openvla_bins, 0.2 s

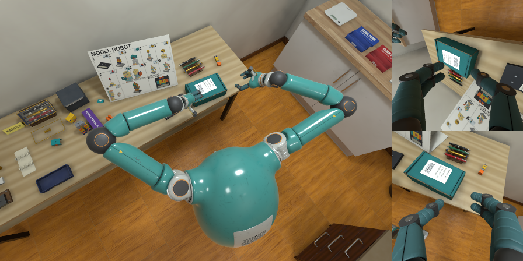R 242 -269 1081, -51 -18 84, 58 -79 18, 51, tips 0 -35 146, 12 33 147, -12 33 146. L -12 -160 1024, 33 -24 91, -74 53 41, 50, tips 0 34 146, 12 -33 147, -12 -33 147. Base. Camera 1877, 7 -34 -94

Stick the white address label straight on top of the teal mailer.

done
